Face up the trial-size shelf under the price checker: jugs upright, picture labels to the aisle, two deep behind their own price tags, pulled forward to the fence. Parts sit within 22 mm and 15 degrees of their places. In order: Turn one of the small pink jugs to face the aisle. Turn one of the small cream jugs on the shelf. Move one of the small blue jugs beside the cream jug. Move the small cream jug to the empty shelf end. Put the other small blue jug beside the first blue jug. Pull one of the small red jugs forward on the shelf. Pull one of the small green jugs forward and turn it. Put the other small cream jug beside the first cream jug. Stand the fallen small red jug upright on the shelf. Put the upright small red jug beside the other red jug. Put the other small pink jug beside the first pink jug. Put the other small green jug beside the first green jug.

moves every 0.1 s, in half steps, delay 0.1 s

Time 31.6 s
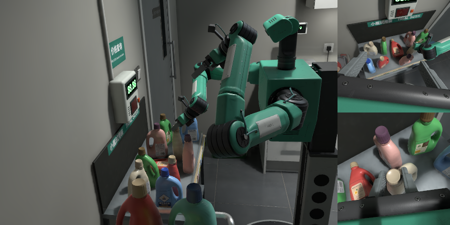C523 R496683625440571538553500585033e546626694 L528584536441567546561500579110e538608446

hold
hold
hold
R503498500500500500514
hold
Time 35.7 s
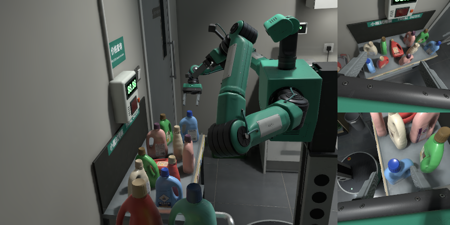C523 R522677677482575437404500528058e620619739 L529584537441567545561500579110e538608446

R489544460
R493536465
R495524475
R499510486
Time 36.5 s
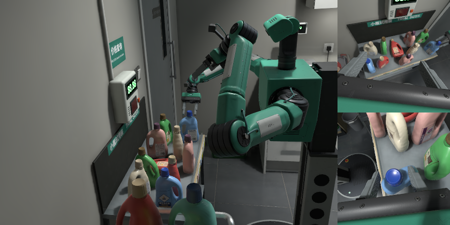C523 R520685670482576437404500528046e615620738 L529584536441567545561500579110e538608446

R501498498500500500460
R501498498500500500490
R501498498500500500490
R501498498500500500490
hold
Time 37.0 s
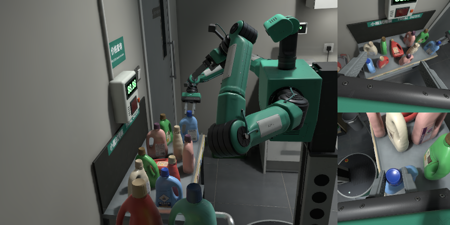C523 R520685670482576437404500528033e615620738 L528584536441567545561500579110e538608446

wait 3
R498488496500506500500
R494478492500514500500
R483470486499526502500
R480472481499536502500
R478476479500542500500e498484499
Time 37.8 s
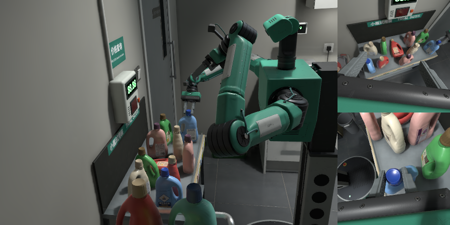C523 R517682668473575440409500541033e616619738 L528584537441567545561500579110e538608446

R478480479498544499500e490482497
R477484478498544499500
R482490477498542499500
R488492480500538500500
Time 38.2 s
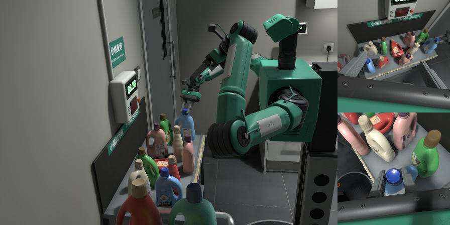C523 R512680664456576452426500567033e614616738 L528584537441567545561500579110e538608445

R493492481500534500500
R495492481498534499500
R500494479498534499500
R502496476498534499500
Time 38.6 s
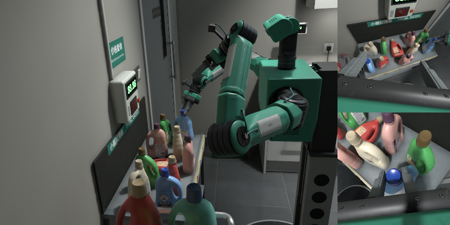C523 R509679660445576464445499583033e610614737 L528584537441567545561500579110e538608445

R505498475498536499500
R510498472500538500500
R516500469500542500500e451504487
R517500464497546500500e434504479
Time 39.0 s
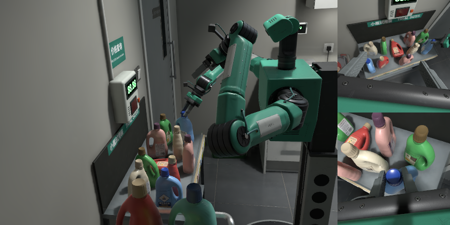C523 R510679655438576481469499595033e602615735 L528584536441567545561500579110e538608446

R515502460497550500500e413506469 Le499502502
R512502458498554499500e395506457 Le499500502
R513502456498556499500e384506445
R513498456500556500500
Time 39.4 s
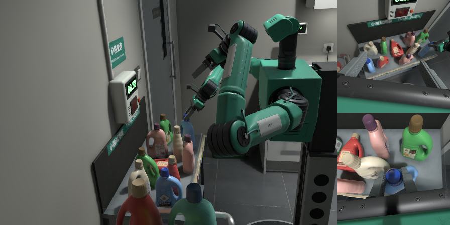C523 R513680647435576504506499600033e581617727 L528584536441567545561500579110e538608446

R516498456500554500500
R518500460500548500500
R518502463499542502500
R520508467500534500500e434518439
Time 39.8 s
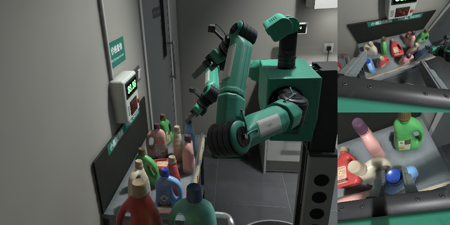C523 R515680639440575527541500591033e561620712 L528584536441567545561500579110e538608445

R517516470500524500500e448516446
R511520481500512500500
R508518494
R506512499
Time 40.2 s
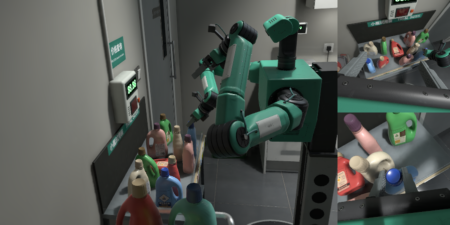C523 R517684633444575536554500584033e554623705 L528584536441567546561500579110e538608446

hold
hold
R501510506
R502496501500500500500
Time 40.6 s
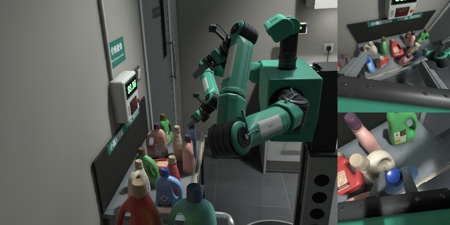C523 R518684633443574536554500584033e553623704 L529584536441567546561500579110e538608446

hold
hold
hold
hold
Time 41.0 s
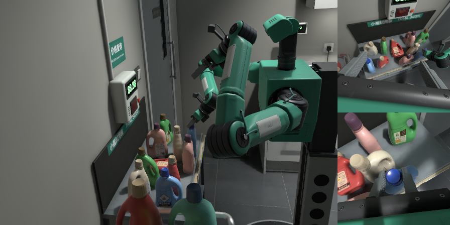C523 R518684633443574536554500584033e553623704 L528584536441567546561500579110e538608446

R503496500500500500500
hold
hold
hold
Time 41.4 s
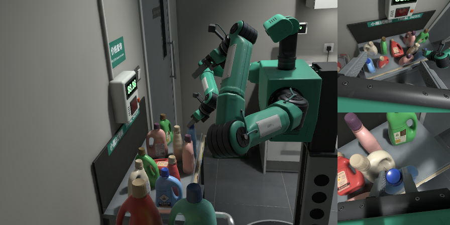C523 R518684633444574536554500584033e553623704 L528584536441567546561500579110e538608446

hold
R504498501500500500514
hold
hold
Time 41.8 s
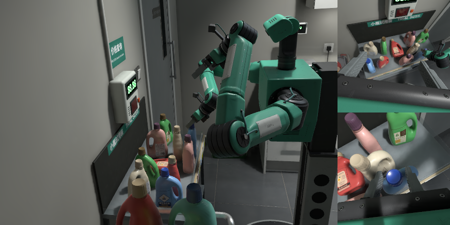C523 R518684633443574536554500584047e553623704 L528584536441567546561500579110e538608446

R502500501
R504494501498500499500
R508480499
R510464498498494499500
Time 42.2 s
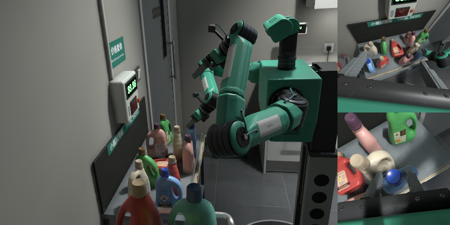C523 R518683633444575536554500584047e554623704 L528584536441567546561500579110e538608446

R507450495498480499500
R499448494500466500500
R491462498500452500500e550464547
R483476499499444502521e563474555
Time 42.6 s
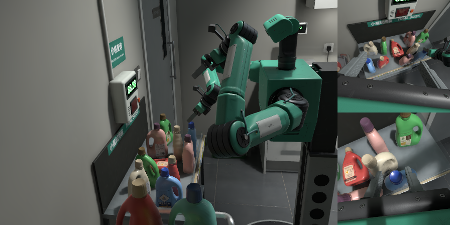C523 R518673632438575523534500594047e560616711 L528584536441567546561500579110e538608446

R481484497499442502500e569486561
R481490497499442502500e570494553
R481494497499442502500e570496548
R480496496499442502500e565498541
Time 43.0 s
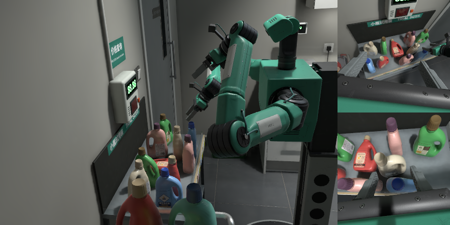C523 R514671631434575499498500600068e570614719 L528584536441567546561500579110e538608446

R481498497500442500500e559496536
R481502497500444500500e550496531
R481502497497446500500e537494518
R483502496497452500500e524490512
